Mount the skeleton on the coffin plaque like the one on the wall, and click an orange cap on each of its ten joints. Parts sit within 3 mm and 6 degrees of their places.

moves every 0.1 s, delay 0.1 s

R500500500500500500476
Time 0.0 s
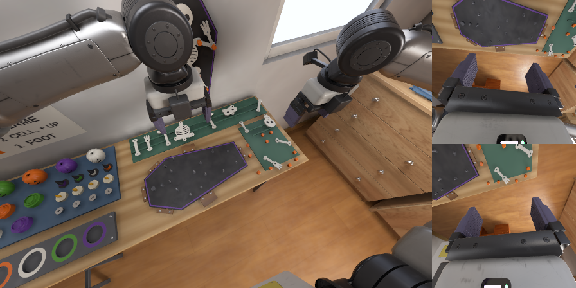C561 R562578320500600500595500533094e636546288 L482569309500600500594500533094e412535268

R498502502500498500500 L497500498
R496505506500495500500 L493500496
R489515517500486500500 L481500489500499500500
R480526530500475500500 L466500479
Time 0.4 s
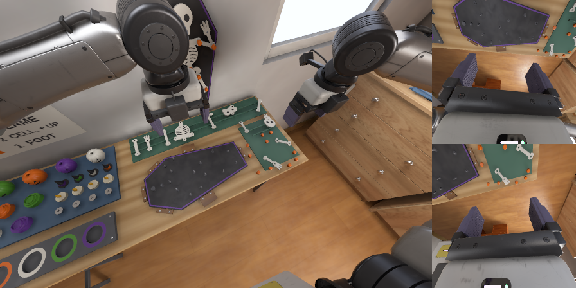C561 R561580322500600500593500538084e635546289 L480569307500600500594500533094e411535267

R471536541500466500500 L452500471500498500500
R467541547500462500500e464503534 L443500466500498500500
R466543549500459500500e459506535 L440501464500498500500
R467543550500458500500e456510534 L440501463499498500500
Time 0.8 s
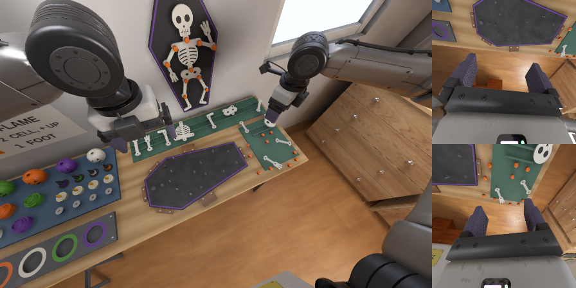C561 R549595339500600499565500576070e624547300 L460569295500600501594500535094e394537255

R467544550501458501500e454515532 L440501463499498500500
R466544551501459501500 L440500463500498500500
R466544551501459500500 L440500463500498500500e464513438
R466543550501459500500 L441501464499498501500
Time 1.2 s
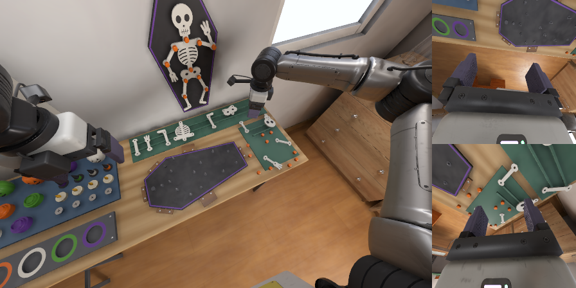C561 R535612360500600499511501599070e605552313 L436569280501600501593499538094e375542233

R468540547501461500500 L445501466499498501500
R471537543501464500500 L452501470499498500500
R477529535501471500500 L462500477500498500500
R483523526501479500500 L472500483
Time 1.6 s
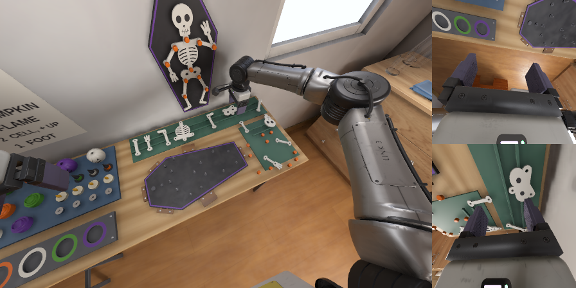C561 R523629378500600499459501591070e582564322 L414570266501600500591500540094e365549209

R490516517501486500500 L483500490
R495511510500492500500e483505501 L491501495
R498507505e491501500
R499504502e498502499 L499500500
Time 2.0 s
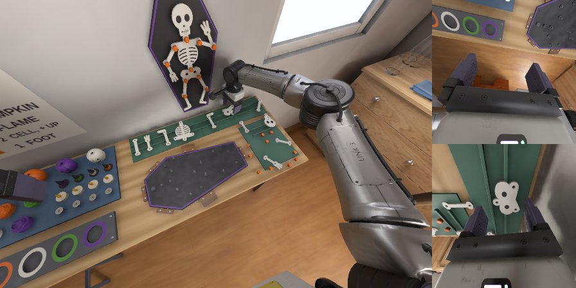C561 R519635384500600499443501582070e570571323 L408570263500600500591500541094e363552201

Re502502500
hold
hold
L500500500
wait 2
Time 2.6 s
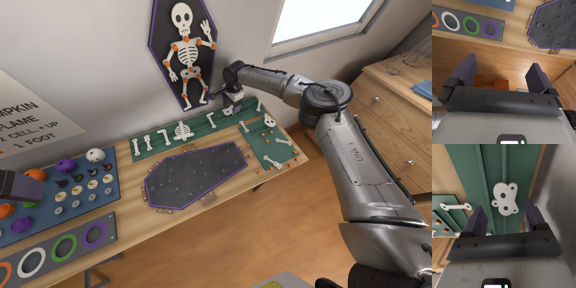C561 R519635384500600500444501583070e570571323 L408569263500600500591500541094e363552201

R500504501501500500492
R501508501
R501512501
R500512500500500501500
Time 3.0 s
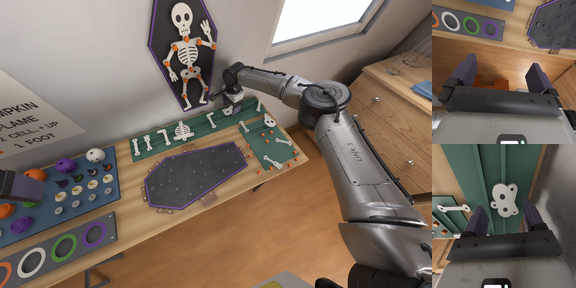C561 R519637385500600500444500583063e569572323 L408569263500600500591500541094e363552201

R500511500
R500509500
R500506501
R499503500
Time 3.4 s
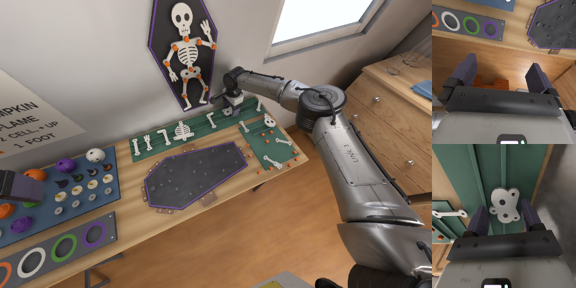C561 R519642385500600500444500583062e569574323 L408569263500600500591500541094e363552201

R500501500
R500501500500500500460
R500500500500500500460
R500500500500500500460
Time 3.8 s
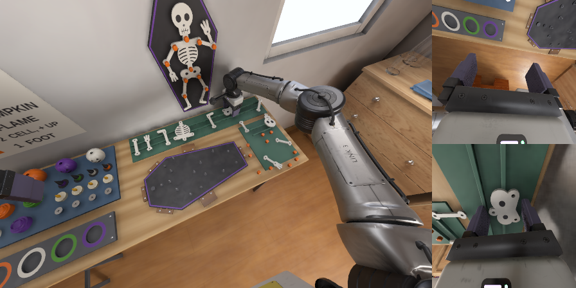C561 R519642385500600500444500583062e569575323 L408569263500600500591500541094e363552201

hold
R500500500500500500460
R500500500500500500490
R500500500500500500490
R500500500500500500490
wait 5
R500496500
R499491498500502500500
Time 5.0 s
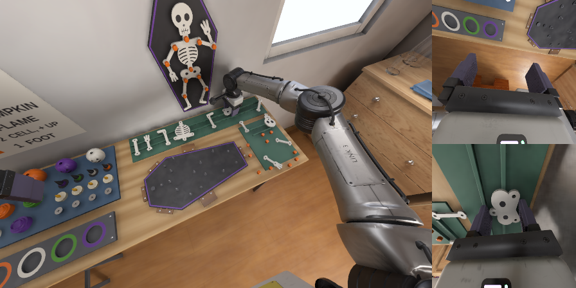C561 R519642385500600500444500583052e569575323 L408569263500600500591500541094e363552201

R495483489501507500500
R490479477500514500500e515478500
R482481461500524500500
R476488449499532500500
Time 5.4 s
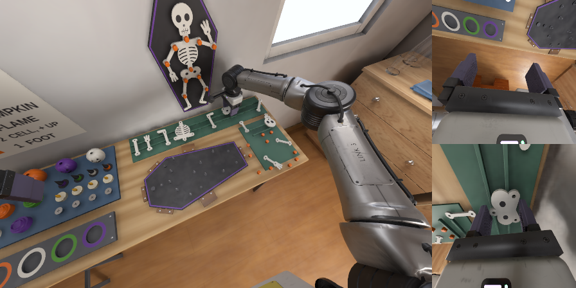C561 R517636380500600501452499588052e573570323 L408569263500600500591500541094e363552200

R472496440499536500500
R472499438499538500500
R472500437499539500500e496489500
R471500438499539500500e490486500
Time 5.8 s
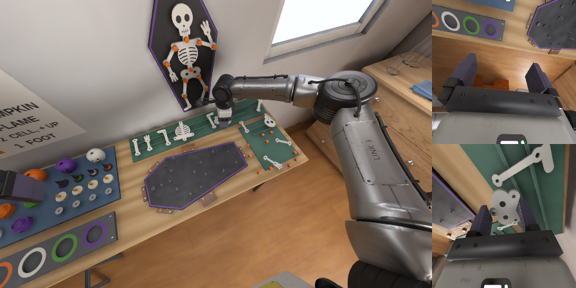C561 R506634358500600501499499600052e577564323 L408570263500600500591500541094e363552200

R471500438499539500500
R471500438500539500500
R471500438500538500500
R473500442500536501500
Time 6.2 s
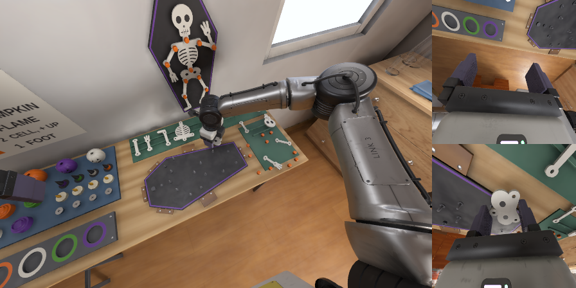C561 R495634332501600501552499586052e571560323 L408570263500600500591500541094e363552200

R476500449499532501500e472494499
R480500458499527500500e475497499
R485502469499521500500e480500499
R490504478500515500500e485501499
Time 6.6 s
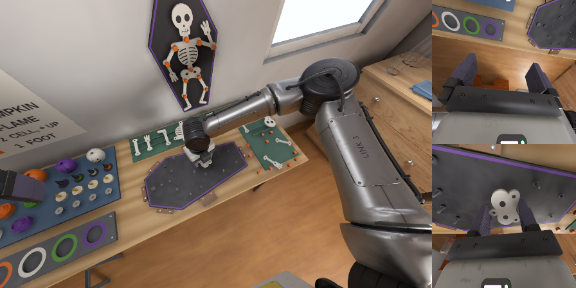C561 R485633311500600501584499554052e560558323 L408570263500600500591500541094e363552200

R495506488500508500500
R498507495500503500500
R499507499
R500504500
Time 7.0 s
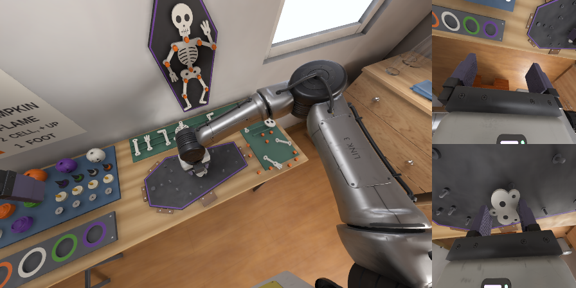C561 R482636304501600500591499542052e556559322 L408570263500600500591500541094e363552200

R500502500
hold
hold
hold
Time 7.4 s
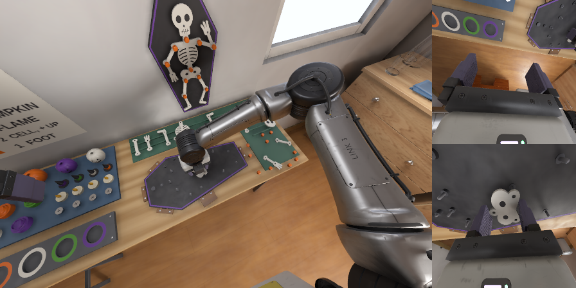C561 R482637304500600500591499542052e555560322 L408570263500600500591500541094e363552200

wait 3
R501501500
R501503500
R501506500
R500507500
R500508500
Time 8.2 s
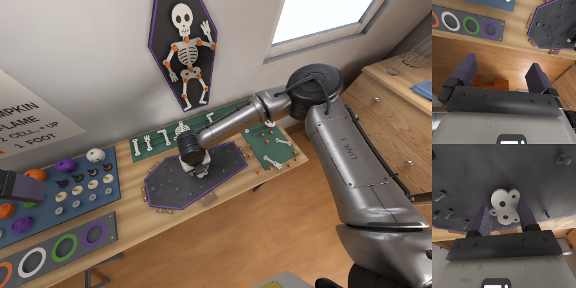C561 R483638304501600500591499542052e555560323 L408570263500600500591500541094e363552200

R500508500
R500509500
R500508500
R500506500
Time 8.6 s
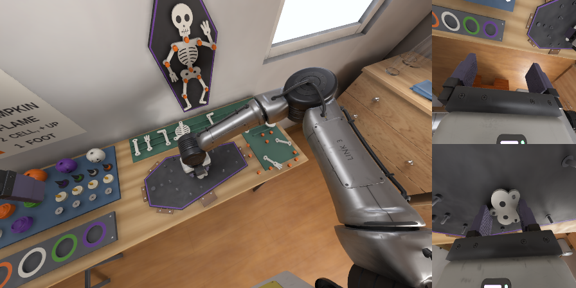C561 R483642304501600500591499542052e555563323 L408570263500600500591500541094e363552200

R500504500
hold
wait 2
R500500500500499500510
R500500500500499500507
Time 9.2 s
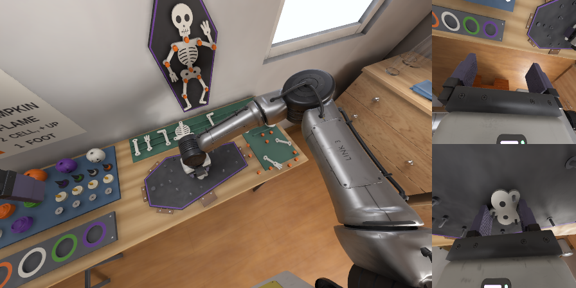C561 R482643304500600500591499542052e555564323 L408570263500600500591500541094e363552200

hold
hold
hold
hold
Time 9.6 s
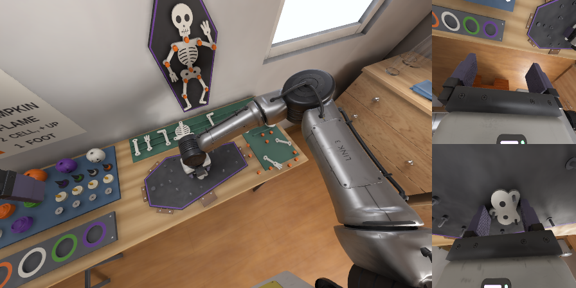C561 R483643304500600500591499543059e555564323 L408570263500600500591500541094e363552200

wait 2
R500496500
R500490501
R501481504
R502475511500501500485
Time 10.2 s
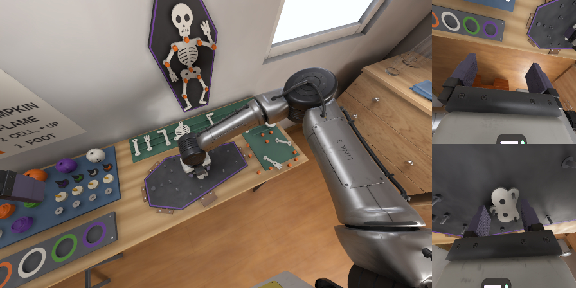C561 R483641305500600500590499543059e555563323 L408570263500600500591500541094e363552200

R506479530501501500500e515486500
R509489548501500501500e519494501
R512496563502500501500e520500501
R513499569502500501500e516505501
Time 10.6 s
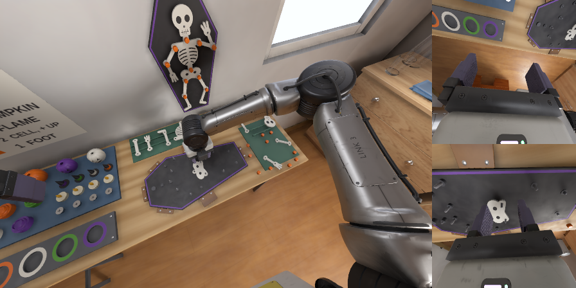C561 R485634319500600501591500542045e561559323 L408570263500600500591500541094e363553200

R514500572502500501500e511508501
R514500571502500501500e505509501
R513501566503501501500e500510501
R511500558e497509500
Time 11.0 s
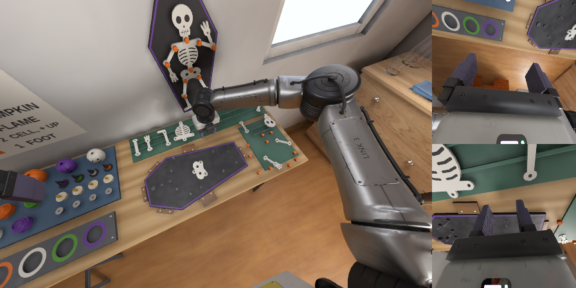C561 R491633348498600503591500542044e566561323 L408570263500600500591500541094e363552200

R508500544502500501500e495507500
R505502531
R503503518
R501504509501500500500
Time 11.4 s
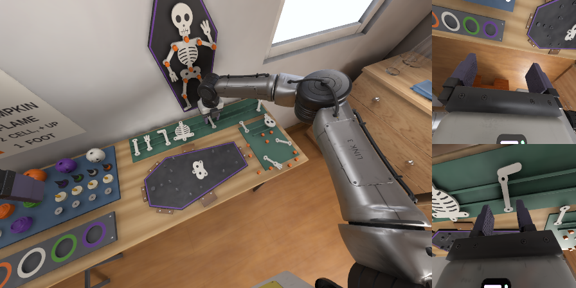C561 R494633365497600505591500542044e564564323 L408569263500600500591500541094e363552200

R500504503
R500503500
hold
R500501500
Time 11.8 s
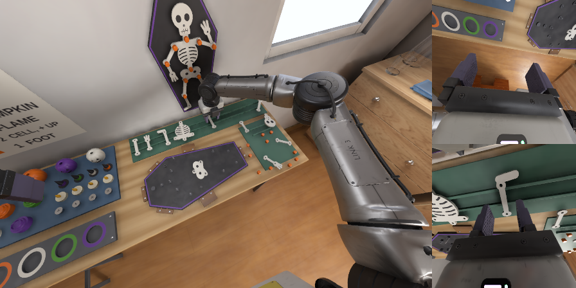C561 R494635366497600506591500542044e563566323 L408569263500600500591500541094e363552201

hold
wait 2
R500504500500500500476
R500509500
R500512500
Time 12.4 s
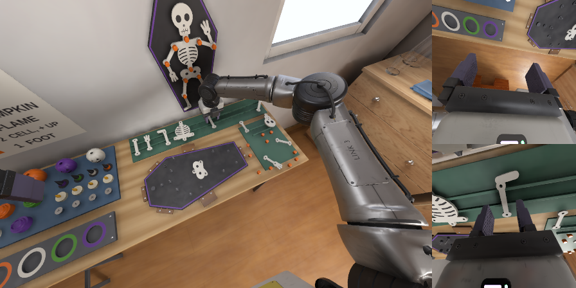C561 R494636366497600506591500542043e563566323 L408569263500600500591500541094e363552200

R500512500
R499511501
R499510501
R500507500
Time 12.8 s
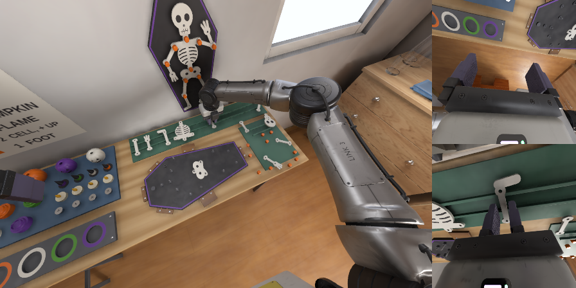C561 R494641367497600506591500542020e562569323 L408569263500600500591500541094e363552201

R501504500
R501502500
hold
R500500500500500500480
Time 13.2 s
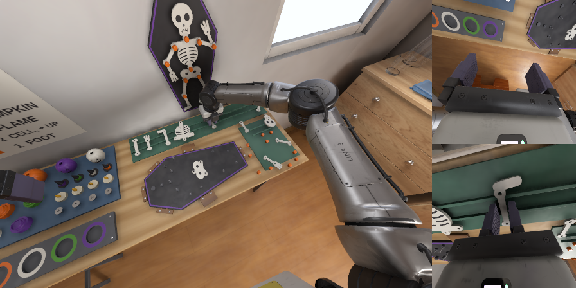C561 R494642367497600506591500542020e562571323 L408569263500600500591500541094e363552200

hold
hold
hold
hold
hold
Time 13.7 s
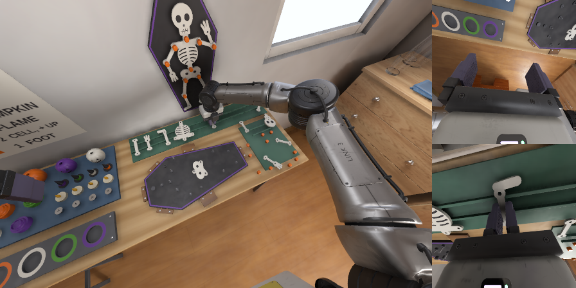C561 R494642367497600506591500542010e562571323 L408569263500600500591500541094e363552201

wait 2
R500496500
R501491497500502500500
R504483488500508500500
R508478476500517500500e517476500
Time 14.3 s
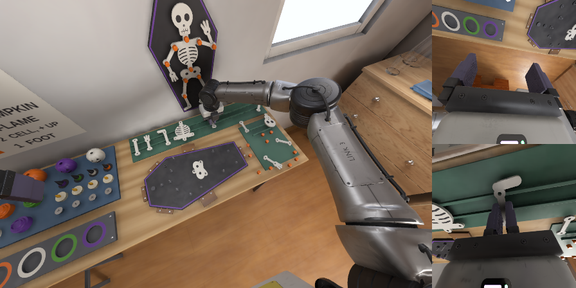C561 R495640366497600506592500540010e562570323 L408569263500600500591500541094e363552200

R514481460500528500500
R519488446500537500500
R523496437499543500500
R523498434499545500500e527483495
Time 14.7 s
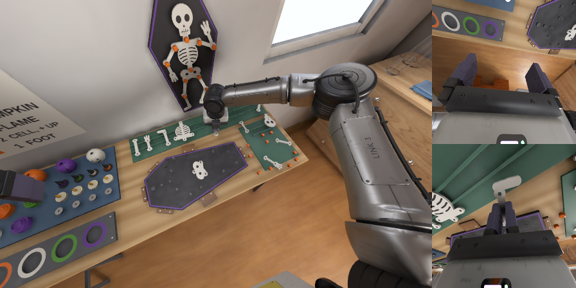C560 R501633348500600508600500498010e573560323 L408570263500600500591500541094e363552200

R522500435499544500500e522485495
R521500439499542500500
R519501445499538499500
R516500453499533499500
